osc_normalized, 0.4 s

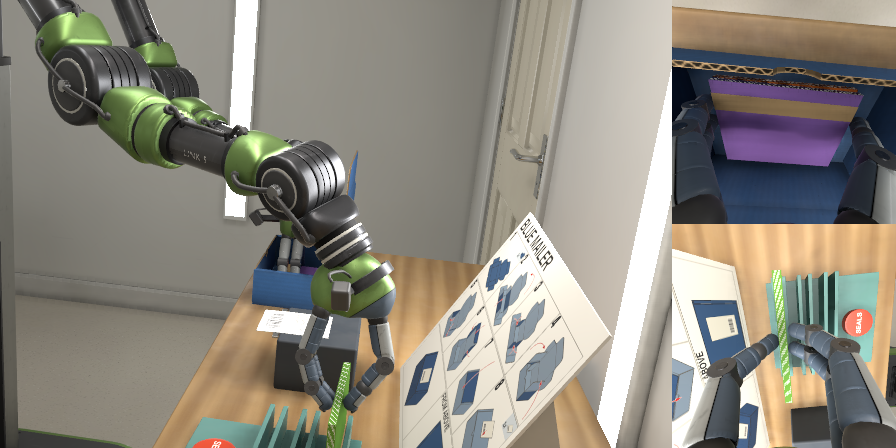R 690 -590 112, -1 -26 -97, -100 2 0, 9, tips 0 -14 146, 12 13 147, -12 12 147. L 554 2 20, 5 0 -100, 0 100 0, 126, tips 0 82 141, 12 -80 144, -12 -80 143. Base. Camera 722 -1307 503, -7 96 -27, 99 10 9

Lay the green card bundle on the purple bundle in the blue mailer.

[0.000, 0.000, 0.000, 0.000, 0.000, 0.000, 1.00, 0.000, 0.059, -0.022, 0.000, -0.042, -0.014, 0.000, -0.041, -0.016, 0.000, 0.000, 0.000, 0.000, 0.000, 0.000, -1.00, 0.000, 0.014, -0.010, 0.000, -0.023, -0.016, 0.000, -0.022, -0.016, 0.000, 0.000, 0.000]
